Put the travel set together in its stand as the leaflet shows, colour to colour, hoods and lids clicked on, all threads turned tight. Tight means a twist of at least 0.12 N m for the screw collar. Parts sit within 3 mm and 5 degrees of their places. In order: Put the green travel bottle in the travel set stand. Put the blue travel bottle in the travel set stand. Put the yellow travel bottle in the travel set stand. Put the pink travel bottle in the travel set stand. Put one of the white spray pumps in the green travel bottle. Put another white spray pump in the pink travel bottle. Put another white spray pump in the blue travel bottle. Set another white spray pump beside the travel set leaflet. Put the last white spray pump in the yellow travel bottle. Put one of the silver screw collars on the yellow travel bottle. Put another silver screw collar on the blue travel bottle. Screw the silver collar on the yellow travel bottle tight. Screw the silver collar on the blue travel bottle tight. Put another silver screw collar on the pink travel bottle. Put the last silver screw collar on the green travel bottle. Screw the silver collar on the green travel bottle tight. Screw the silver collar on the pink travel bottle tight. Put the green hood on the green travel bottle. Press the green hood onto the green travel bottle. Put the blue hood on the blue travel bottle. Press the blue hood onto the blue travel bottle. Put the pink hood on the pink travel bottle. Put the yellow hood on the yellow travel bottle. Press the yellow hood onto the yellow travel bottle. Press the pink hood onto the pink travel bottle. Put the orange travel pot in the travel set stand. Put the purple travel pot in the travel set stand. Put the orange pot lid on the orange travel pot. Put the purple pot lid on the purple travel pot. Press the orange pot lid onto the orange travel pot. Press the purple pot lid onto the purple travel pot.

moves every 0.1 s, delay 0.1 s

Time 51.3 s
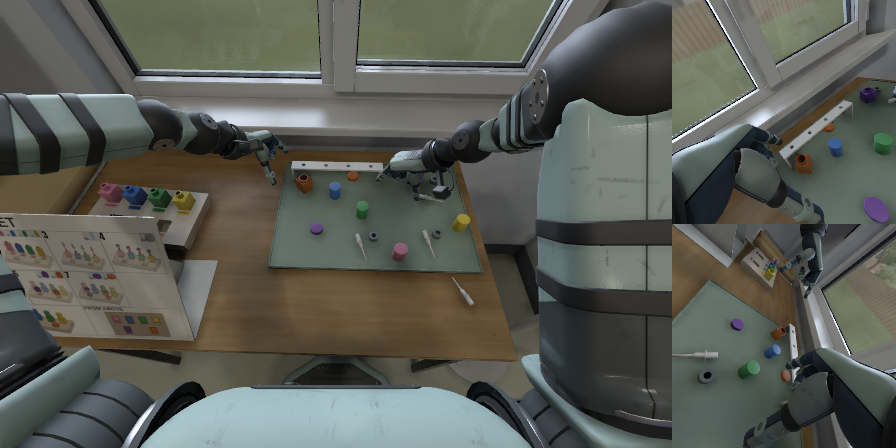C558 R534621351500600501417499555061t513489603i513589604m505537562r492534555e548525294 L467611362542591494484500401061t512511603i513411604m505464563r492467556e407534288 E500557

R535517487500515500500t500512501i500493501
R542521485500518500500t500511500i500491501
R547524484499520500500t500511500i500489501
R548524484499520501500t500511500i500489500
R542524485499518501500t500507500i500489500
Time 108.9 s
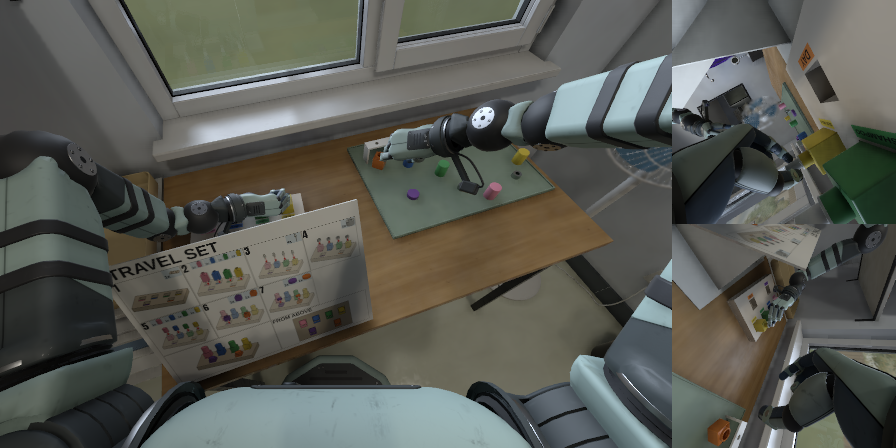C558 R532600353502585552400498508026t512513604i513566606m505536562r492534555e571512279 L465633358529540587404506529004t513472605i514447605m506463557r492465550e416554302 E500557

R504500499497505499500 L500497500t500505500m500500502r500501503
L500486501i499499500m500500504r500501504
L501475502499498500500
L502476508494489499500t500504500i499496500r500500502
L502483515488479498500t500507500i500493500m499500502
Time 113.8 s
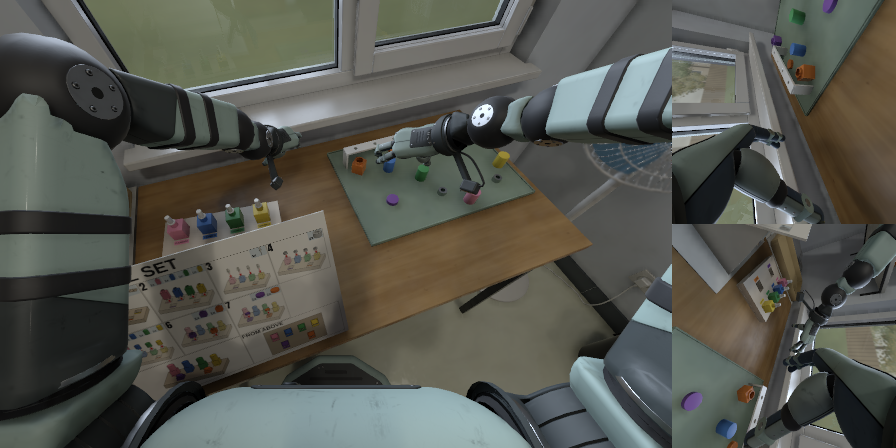C558 R534600353507588548401500515081t512489603i520589604m505590605r492534555e569511278 L464620383464583541428503431081t512511603i520411604m505411605r492466555e444531299 E500557

B526445488
B528441487
B529437486
B530435485
B531434485
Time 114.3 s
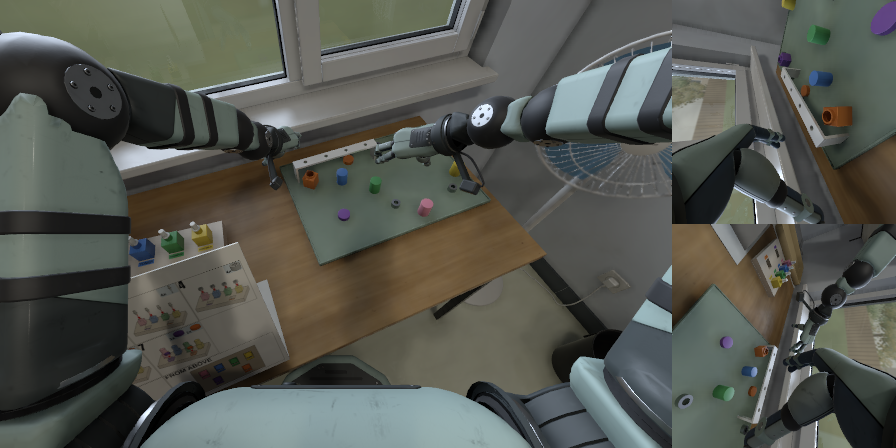C558 R534600353507588548401500515081t512489603i520589604m505590605r492534555e565511276 L464620383464583541428503431081t512511603i520411604m505411605r492466555e440530297 E500557

B532434485
B531435485
B530436486
B529439487
B527443487
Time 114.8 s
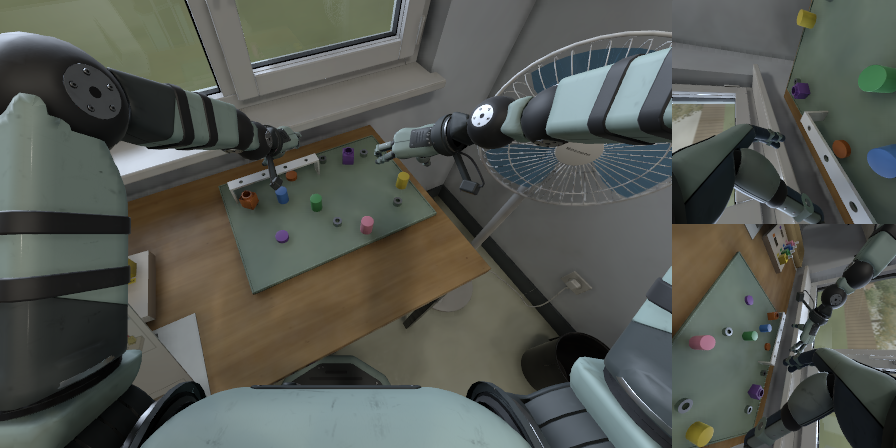C558 R534600353507588548401500515081t512489603i520589604m505590605r492534555e565511276 L464620382463583541428503431081t512511603i520411604m505411605r492466555e439530296 E500557

B525448488
B522454489
B519460491
B516467492
B513474494
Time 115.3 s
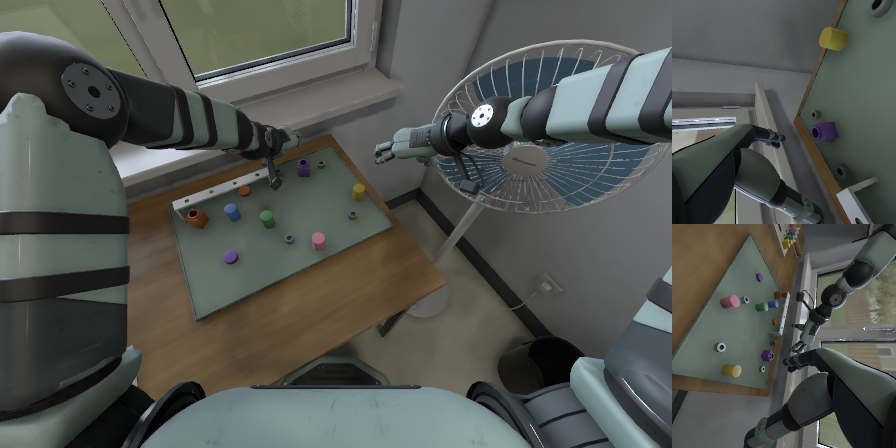C558 R533600352507588548401500515081t512489603i520589604m505590605r492534555e566510276 L463620382463583541428503431081t512511603i520411604m505411605r492466555e440530297 E500557

B509482496
B505490498
hold
hold
hold
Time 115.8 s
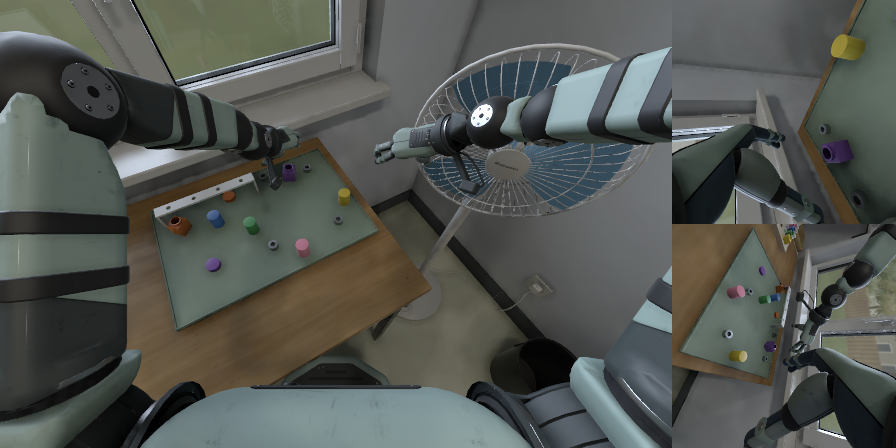C558 R533600353507588548401500515081t512489603i520589604m505590605r492534555e568510277 L464620382463583541428503431081t512511603i520411604m505411605r492466555e443530298 E500557

hold
hold
hold
hold
hold
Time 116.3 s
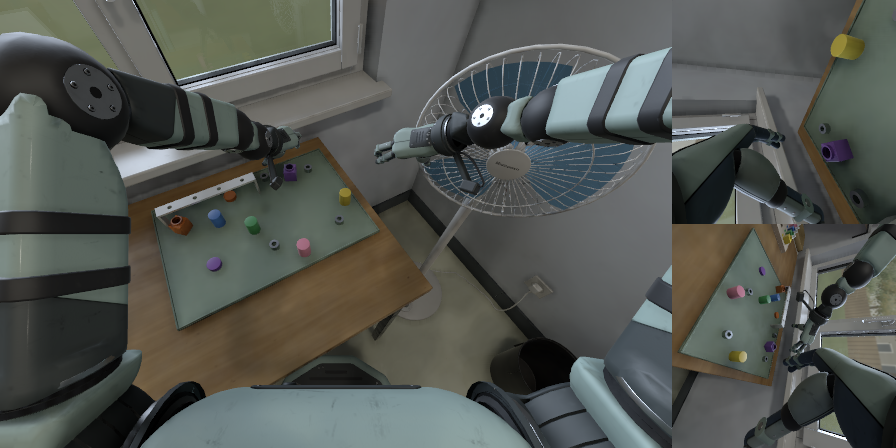C558 R534600353507588548401500515081t512489603i520589604m505590605r492534555e568511277 L464620382463583541428503431081t512511603i520411604m505411605r492466555e443530298 E500557

R490509499497507502500t500501501i500499501m500499500 L492504503498490494500t500494501i500501500m500502500
R480520500493515505500t500504501i500495501m500495500 L485510507496479488500t500491501i500505501m500505500
R471530501489522507500t500508501i500492501m500492500 L480514510495473484500t500488501i500508501m500508500
R466535502488526509500t501511501i500490501m500489500 L478515511495472484500t500489500i500509500m500510500
R464537501487527510500t501511501i500490500m500489500 L477515510495471484500t500489500i500510500m500511500
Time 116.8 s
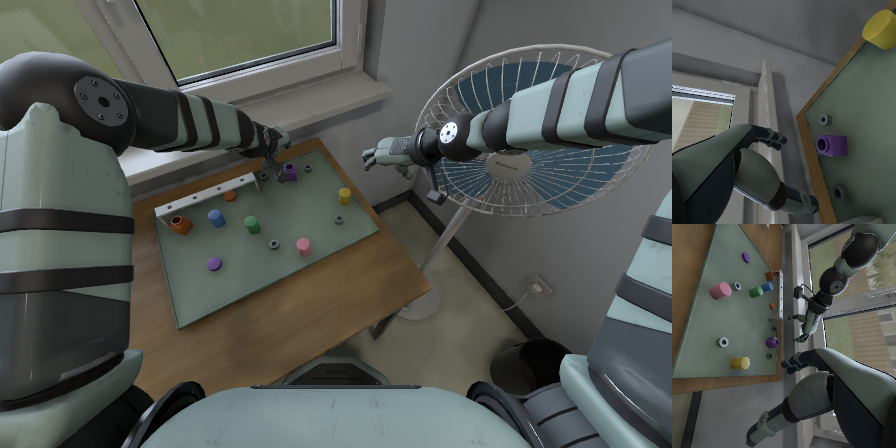C558 R523612353511594533410495543073t512496604i520581606m505582605r492534555e561515285 L457626386470592524457509410067t513498604i520419605m505419605r492466555e440537302 E500557

R465537501487527510500i500490500m500489500 L478514509495471483500t500489500i500510500m500511500
R466537501487528510500i500490500m500489500 L479514508494471483500t500493500i500511500m500511500
R466537501487528509500t500503498i500490500m500490500 L479514509494471484500t500495500i500502500m500504500
R469536500488526509500t499506499i500496500m500495500 L480516509495472484500t500492500i500501500r500500499
R474534500490522508500t499509500i500496500m500496500 L482517507496475486500t500499500i500501500m500501500r499500500
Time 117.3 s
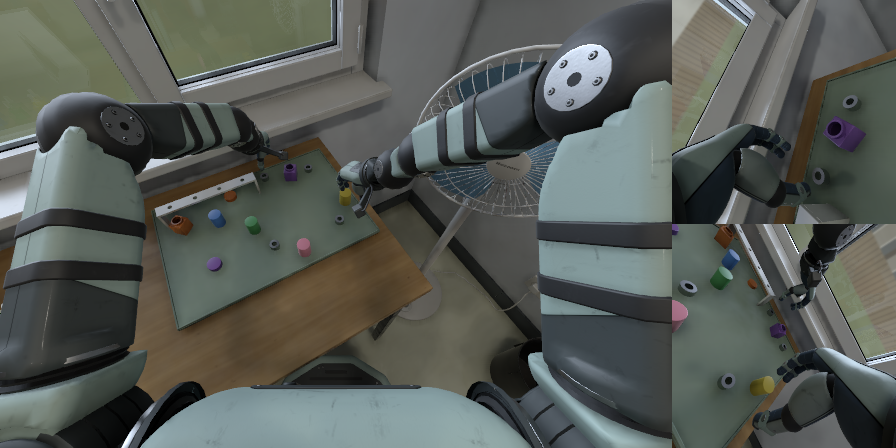C558 R507630353505600508438497578049t513505605i520567606m505567605r492534555e548524294 L447633390490599504505505400045t513488604i520430605m505431605r492466555e437546305 E500557

R485530500494513505500t500502500 L488520504497484491500t500499500i500505500m500505500r500500501
R495525500498505502500t500503500i500495499m500496499r500500498 L496521501i500505500r500500501
R500514499i500499500m500499500r500500501 L501514499t500498500i500501500m500501500
Rt500501500r500500501 Lt500494500i500502500m500501500r500500498
Rt500505500i500499500m500499500r500501500 Lt500499500i500501500r500500499
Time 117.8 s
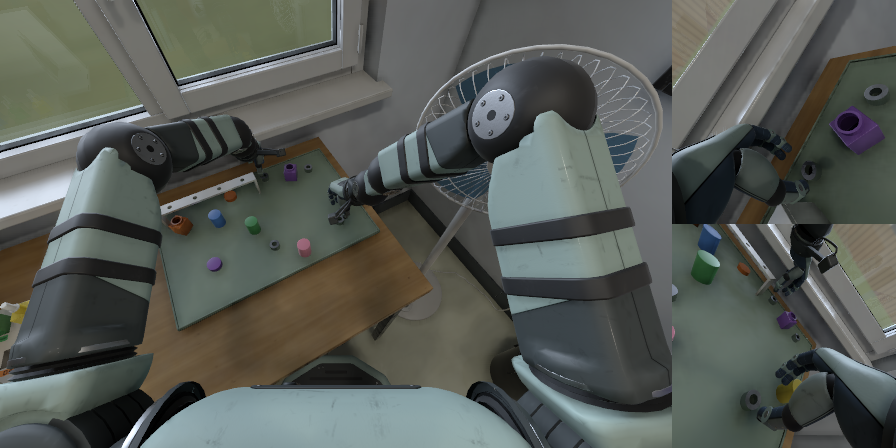C558 R501643352500600500451500587040t513511605i520564605m505564605r492534556e542535300 L444643392501600500524500403038t513484604i520434605m505434605r492466555e437557308 E500557

Rt500502500i500501500m500501500r500501500 L500499498t500502500i500502500
Rt500502500r499500500 Lr500500501
Rr500499500
hold
hold
hold
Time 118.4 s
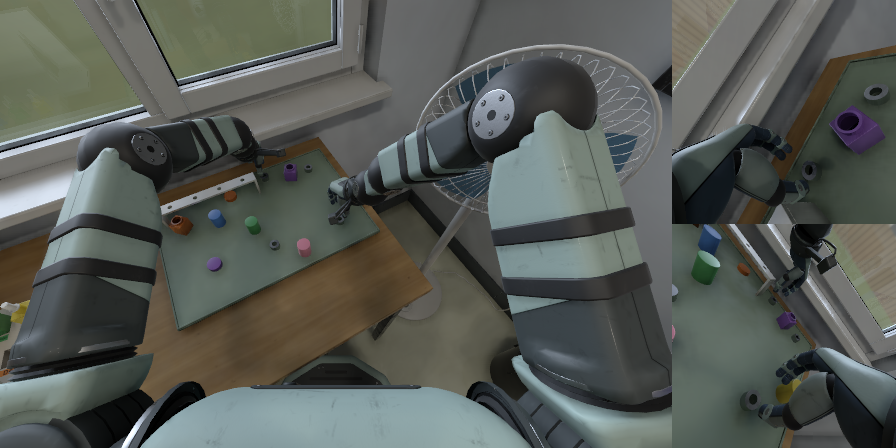C558 R501642352500600500451500587038t513514605i520565605m505565605r492533555e542535300 L444643392500600500524500403038t512486604i520435605m505435605r492466555e437557308 E500557

hold
R502500499 L501498499
hold
R501499499 L501498498
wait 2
R500512497 L501509498
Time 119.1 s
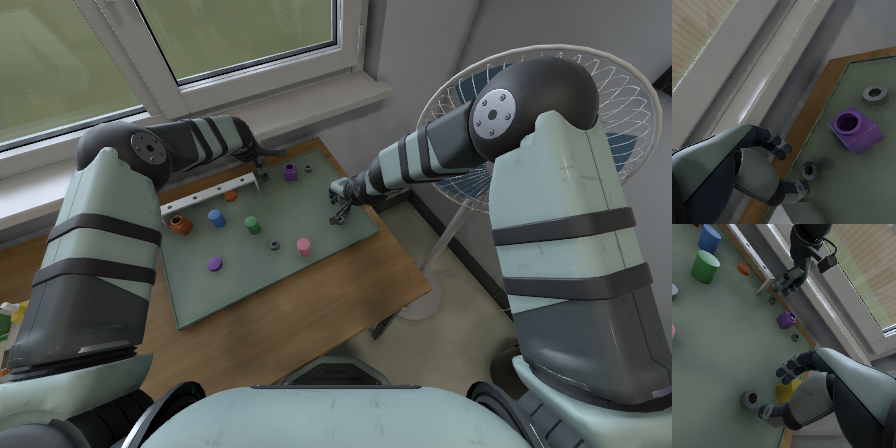C558 R501642352500600500451500587038t513514605i520565605m505565605r492533555e542535300 L444642392500600500524500403038t512486604i520435605m505435605r492466555e437556308 E500557

R500524495499500499500t500502500i500498500m500498500 L502519498501500500500t500498500i500502500m500502500
R500528495t500505500i500495500m500495500 L502524499t500495500i500505500m500505500
R501524498t500505500i500495500 L501520500i500505500m500505500
R501514498t500505500i500495500m500495500 L501512498t500495500i500505500m500505500
Rt500505500i500495500m500495500 Lt500496500i500505500m500505500
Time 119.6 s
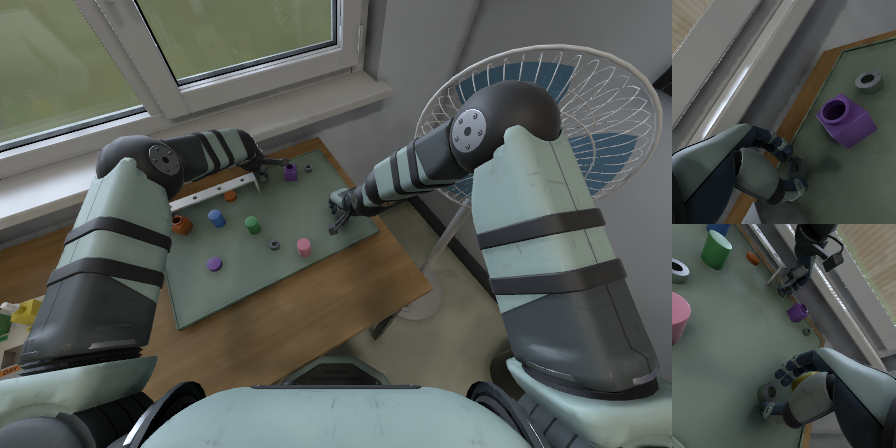C558 R501653351501600499451501587031t513517605i520561605m505561605r492533555e540543303 L444651392500600501524501403031t513482605i520439605m505439605r492466555e438563309 E500557

R500499498t500505500i500495500m500495500 Lt500496500i500505500m500505500
Rt500505500i500495500m500495500 Lt500496500i500505500m500505500
Rt500503500m500495500 Lt500496500i500505500m500505500
Rt500500499i500500499m500495500 Lt500501500i500502500m500505500
R501497499t500503499i500498499m500499499 L500497499t500496499i500502499m500501499
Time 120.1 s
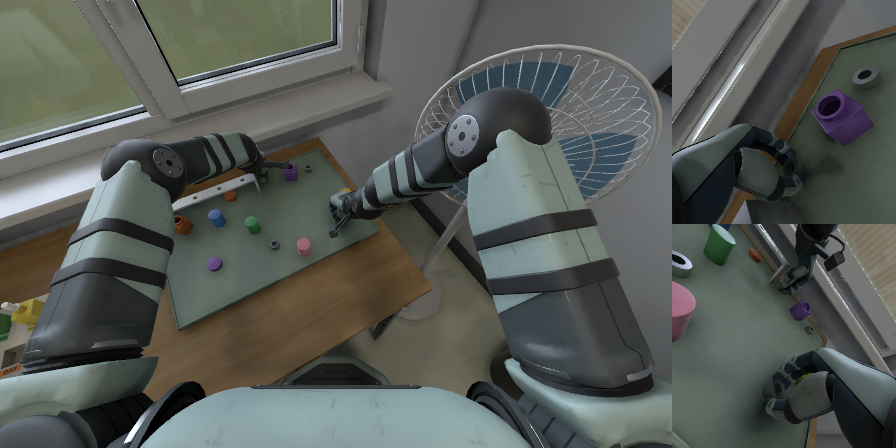C558 R501654351501600499451501587020t513522605i520555606m505553606r492533555e540544304 L444652391500600501524501403020t513478605i520446606m505446606r492466555e438563309 E500557

R501487499t501509498i500496499m500499499 L501488499t501491498i499503499m500502499r500500498
R501475498500499500500t501514497i499494499m500497498r500500498 L501477498t501486496i499505498m500503498
R504467495500494500500t501511498i499495499 L503468493m500504498r500500497
R509464490500487500500i499494499r500500497 L506465487t501488497i499506498m500506498
R516464484500478500500 L511463479i499507498r500500498e492467491
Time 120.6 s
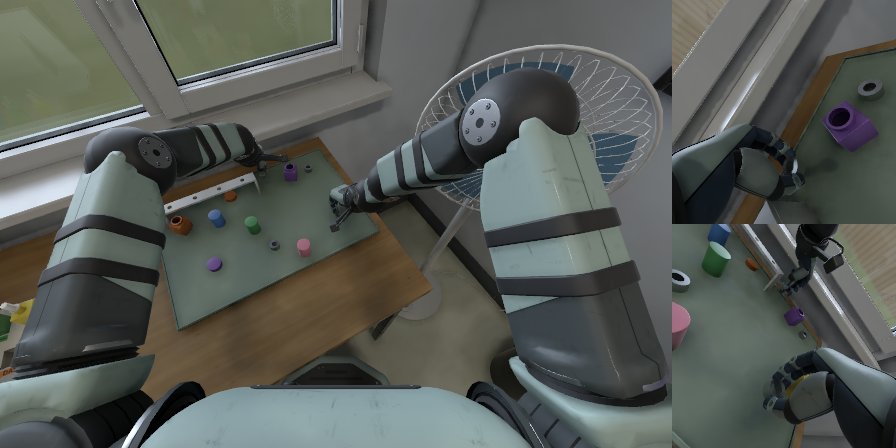C558 R502644350501600499446501584018t513524605i520555605m505553605r492533553e544533300 L445642390500600501524501403018t513476604i520446605m505446605r492466553e436553307 E500557

R520464480500470500500r500500498 L516461471r500500498
R522463479500467501500t501510497r500500498 L519458465
R522464479500468501500t501512497i499493498m500495498r500500498 L520457464r500500498
R519469482500472500500r500500498 L518459465
R515476486500478499500r500501498 L516463468r500500498
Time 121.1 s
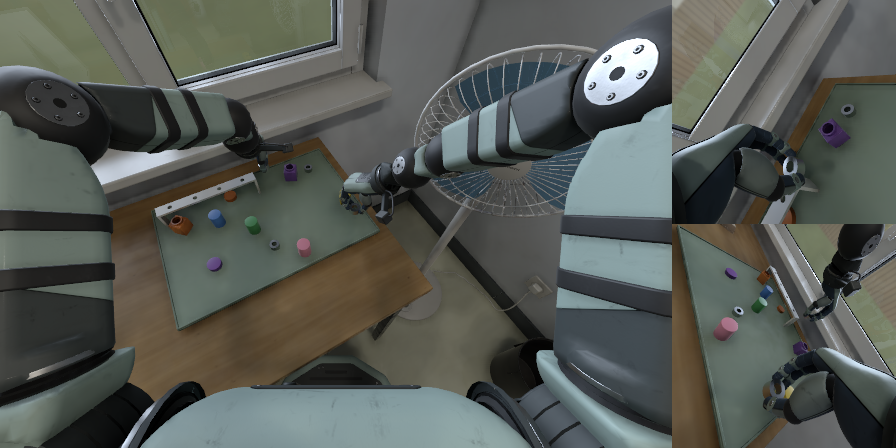C558 R511627341500600500414500551018t513524605i520555606m505553605r492533550e557523293 L452624377500600501524501403018t513477604i520447605m505446605r492466551e433535300 E500557

R508487492500488499500 L513471474
R502496497500496500500r500501498 L510478481
L505488490r500499499
R500500500499500500500
hold
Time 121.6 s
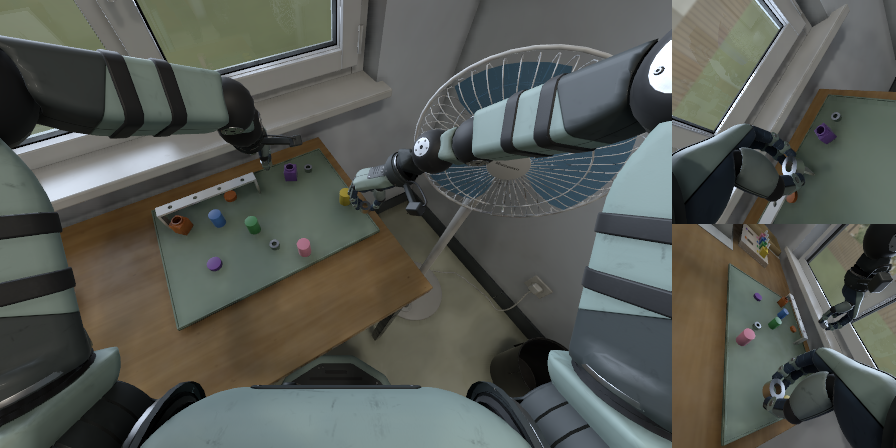C558 R515620338501600500405501532018t513524605i521555606m505553605r492535547e561520290 L459610365501600501524501403018t513477604i520447605m505446605r492465548e432524292 E500557

Rr500501500 L500499499500500501500
Lr500499499
hold
hold
B499505503
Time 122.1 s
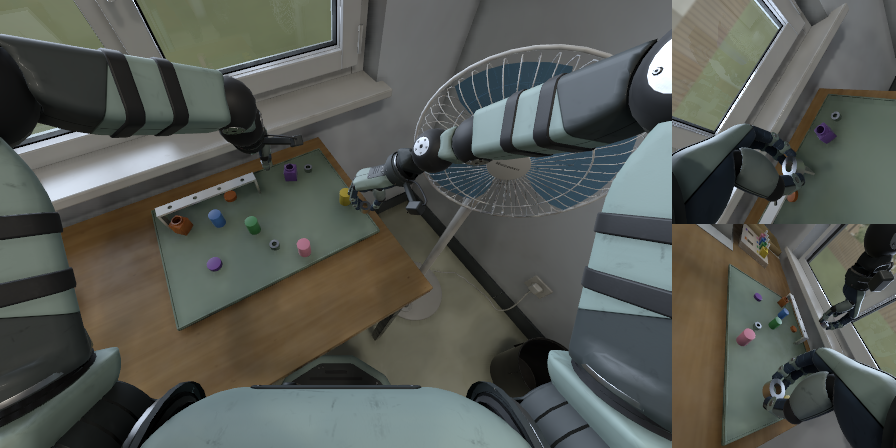C558 R515620338501600499405501532018t513524605i521555606m505553605r492536547e561520290 L459610365500600501524501403018t513477604i520447605m505446605r492464547e433523292 E500557

B496513510
B493523517
B490532524
B487541530
B484549536
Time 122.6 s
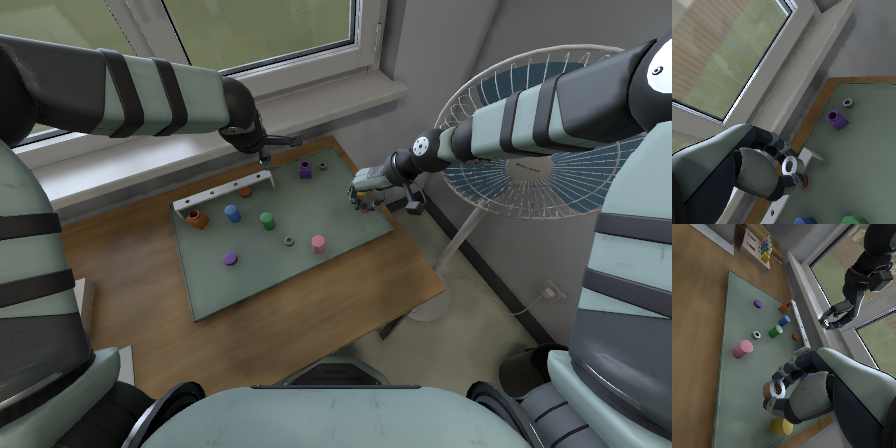C558 R514620338500600499405501532018t513524605i521554606m505553605r492536547e556520290 L458610365499600501524501403018t513477604i520447605m505446605r492464547e428523290 E500557

B482555541
B480559545
B478563548
B477566550
B477568551
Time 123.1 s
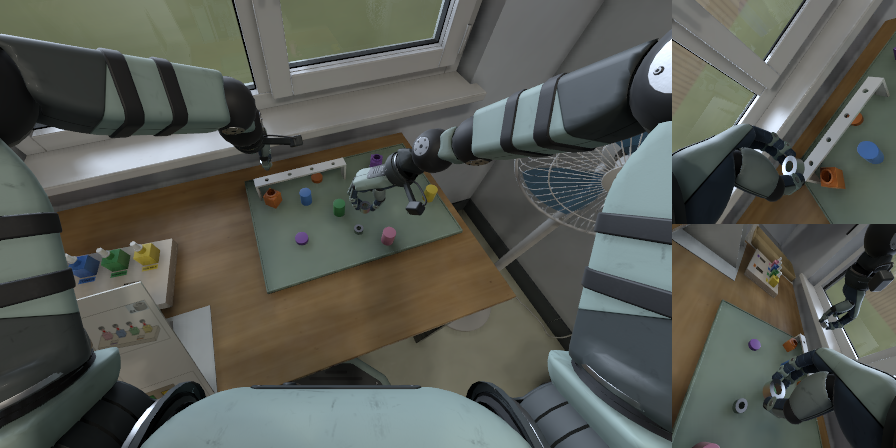C558 R515620338501600499405501532018t513524605i521554606m505553605r492536547e561520289 L459610365500600501524501403018t513477604i520447605m505446605r492464547e433523291 E500557

B477567551
Rt502512497i498493498r500501499 B477566550
B478563548
B480559545
B482553540
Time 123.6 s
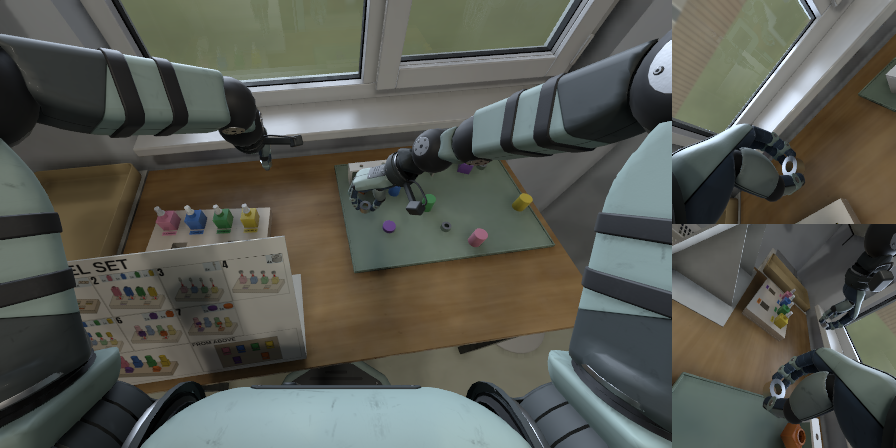C558 R516620338501600499405501532018t513524605i520555606m505553605r492536547e558520290 L459610365500600501524501403018t513477604i520447605m505446605r492464547e430523290 E500557

B485546535
B487539529
B490531524
B493522517
B497512509
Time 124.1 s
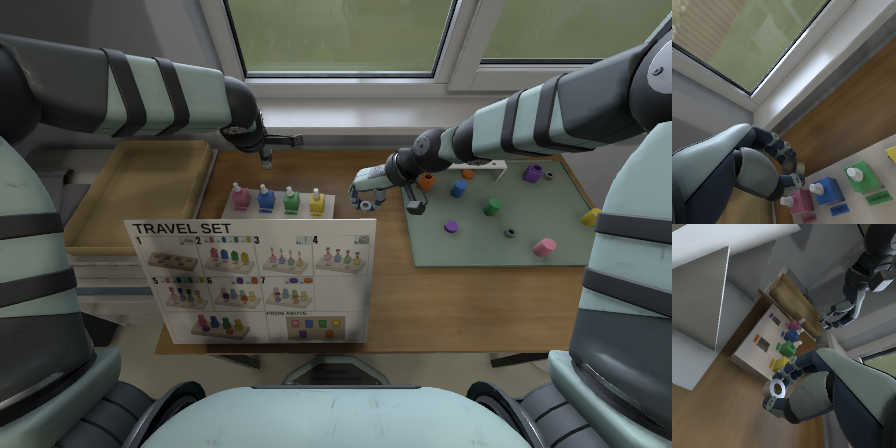C558 R516620338501600499405501532018t513524605i520555606m505553605r492537546e562520290 L459610365500600501524501403018t513477604i520447605m505446605r492464547e434523292 E500557

hold
hold
hold
hold
hold
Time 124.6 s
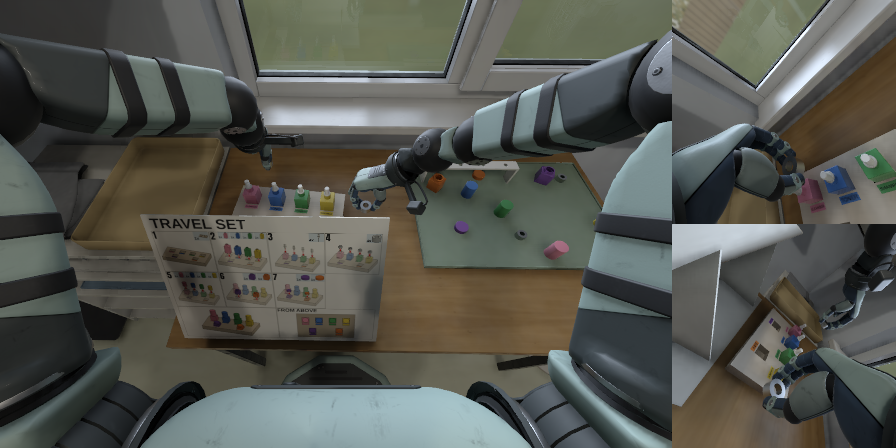C558 R515621338501600499405501532018t513524605i520555606m505553605r492537546e561520290 L459610365499600500524501403018t513477604i520447605m505446605r492464547e433523292 E500557

hold
hold
hold
R493494491500495500500
R483488484500489500500
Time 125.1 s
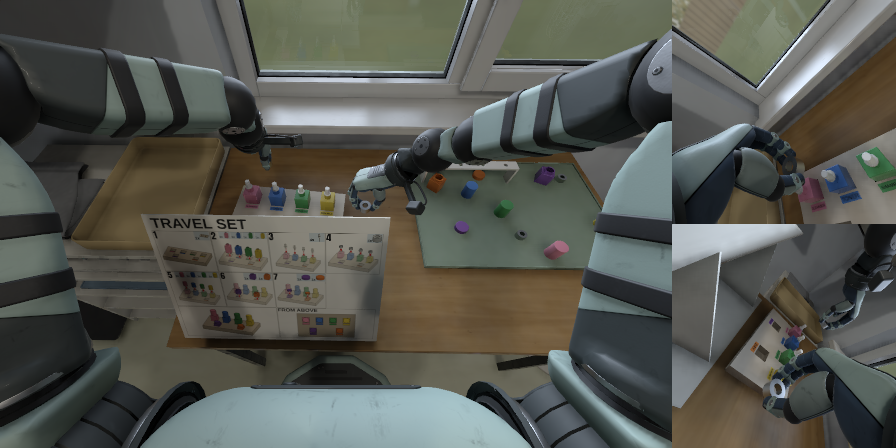C558 R515620338501600499405501532018t513524605i520555606m505553605r492537546e561519290 L459610365500600501524501403018t513477604i520447605m505446605r492464547e433523292 E500557

R473483482499482500500
R469484488499478500500
R472492511499476500500
R478503535499476500500t500512497 L500501500500499500500
R483509545498478500500e492554539 L500508500500496500500
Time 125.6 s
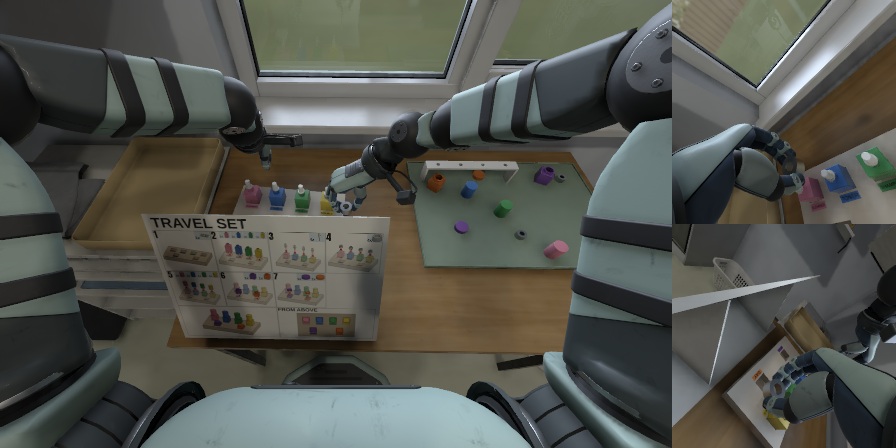C557 R503614335501600499400501501018t513524605i520555606m505553605r492537546e555521292 L459610365500600501524501403018t513477604i520447605m505446605r492464547e433524293 E500557

R487510545499480500500e495560535 L500514500499493500500
R490508539500484500500e491560528 L501517499499491500500
R492507530500487500500e486555520 L501517498500492501500
R493506523500489500500 L500517497500493501500t502488497i499506499m500506497
R495507520500491500500 L499517498500494500500
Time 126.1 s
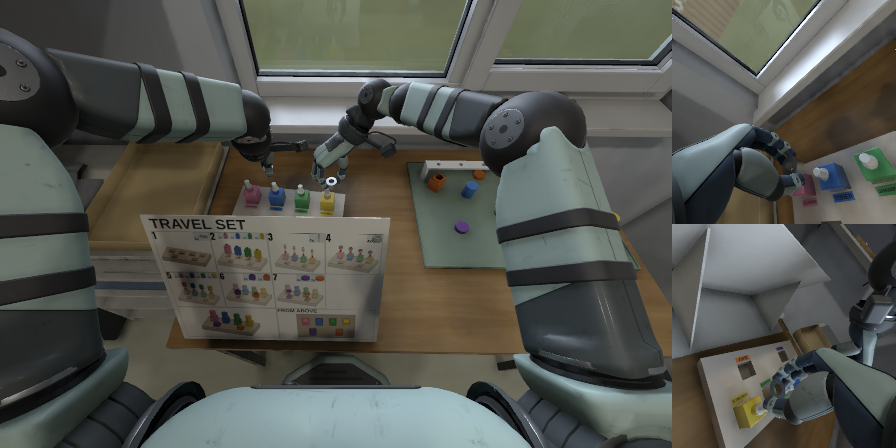C558 R495619355501600496405500467018t513523605i520554606m505553605r492537546e550548306 L459617365499600500535500406018t513477604i520447605m505446605r492464547e437527295 E500557

R497514512 L500519499500496500500
R499518504 L500518499
R500512500501500500500 L501510499
R501504498
hold
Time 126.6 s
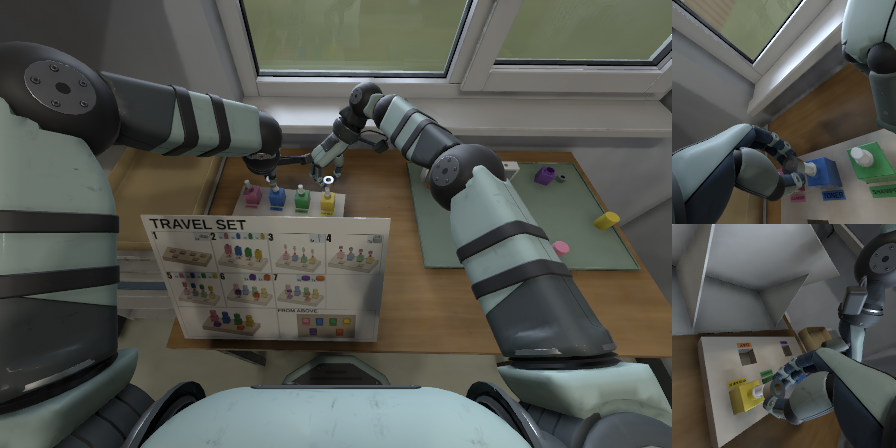C558 R493626362501600496408500460018t513523605i520554606m505553605r492537546e542566309 L459626365499600499540500409018t514477604i520447606m505447605r492464547e440532299 E500557

hold
hold
hold
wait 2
R501499496
hold
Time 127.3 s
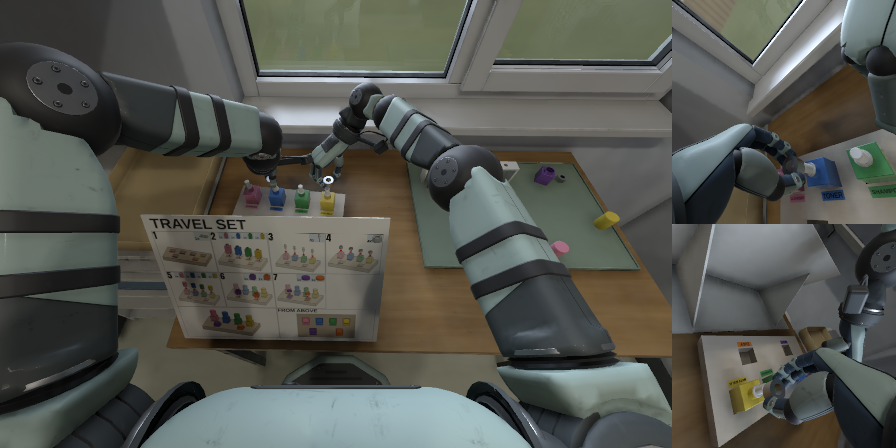C558 R493626362501600496408500460018t513523605i520554606m505553605r492537546e543565309 L459626365499600499540500409018t514477604i520447606m505447605r492464547e440532299 E500557

hold
hold
hold
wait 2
R499502496501500500500 L501501499502500496500
R497506494502500500500 L501503500504500492500
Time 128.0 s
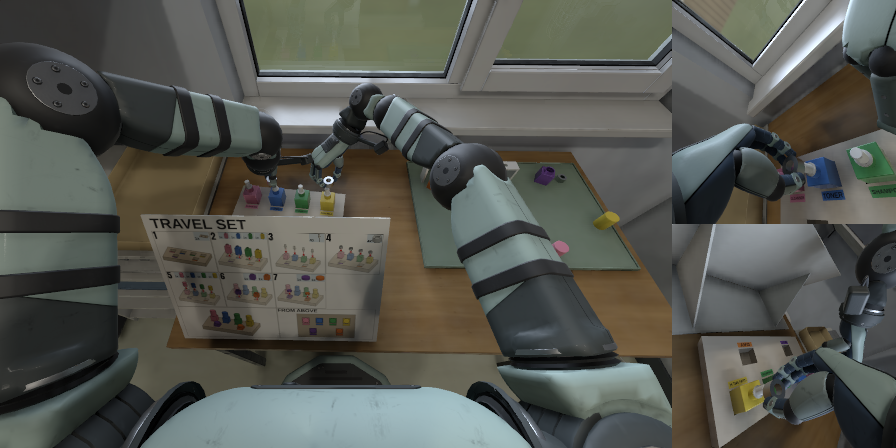C558 R493626361501600496408500460018t513523605i520554606m505553605r492537546e543565309 L459626365499600500540500409018t514477604i520447606m505447605r492464547e440532299 E500557

R498507494 L501505500
R499507495 L500507499502500498500
R501508497 L501508499
R502508498 L501508499
R501508498 L501507499t500488497m500505499
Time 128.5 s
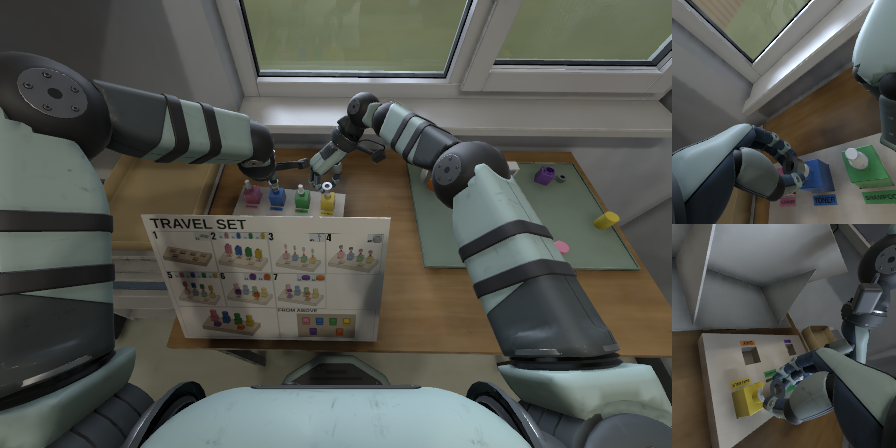C558 R492631360501600498408500460018t513523605i520554606m505553605r492537546e543564309 L459630365506600504541501409018t514477604i520447606m505447605r492464547e436534300 E500557

R500507498 L500507499
R500504498 L500504499
hold
hold
R501499497
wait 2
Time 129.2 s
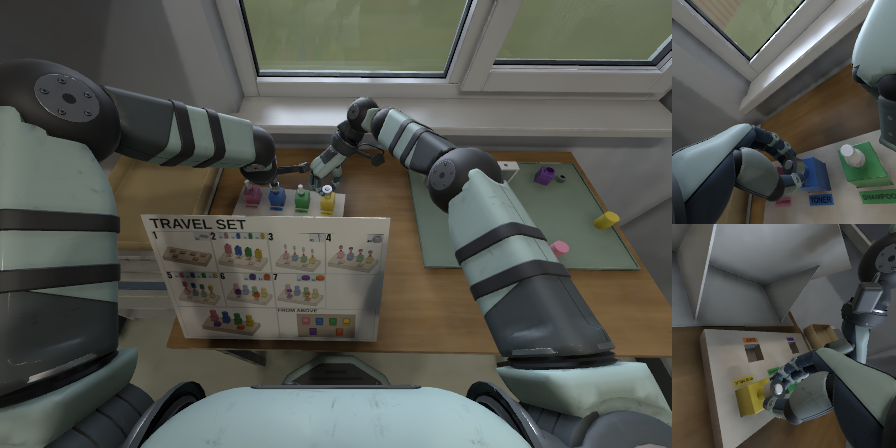C558 R492633360501600498408500460018t513523605i520554606m505553605r492537546e543567309 L459632365506600504541501409018t513477604i520447606m506446606r492464547e437536301 E500557

R501503498 L500503499
R501507498500502500500 L499507499500502500500
R500506498500511500500 L500506499500511500500
R500502498500522501500 L500503499500523500500
R501499498500535501500 L500502499499535500500
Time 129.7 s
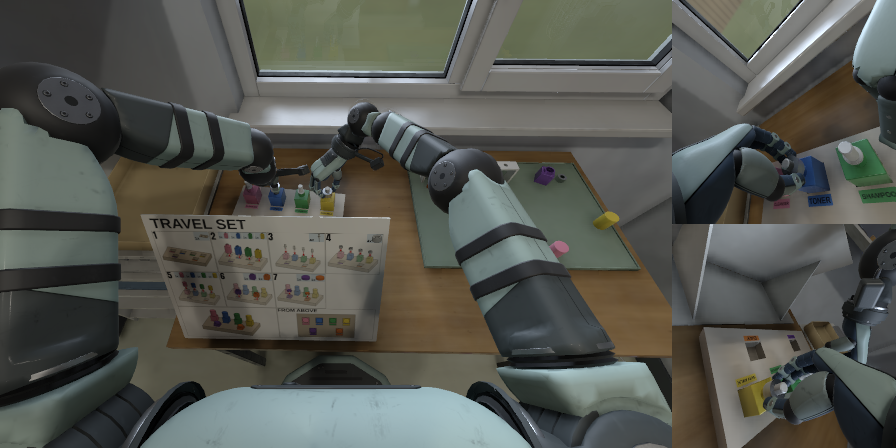C558 R492635360501600498406500465018t512523605i520554605m505553605r492537546e544566309 L459634366506600504535501406018t513477604i520447606m506447605r492464547e435537301 E500557

R501499498500541500500e522462495 L500501499500541500500
R501499498501528500500 L500500499501529499500
R501499498501511500500 L501499499
L502500499500502500500
hold
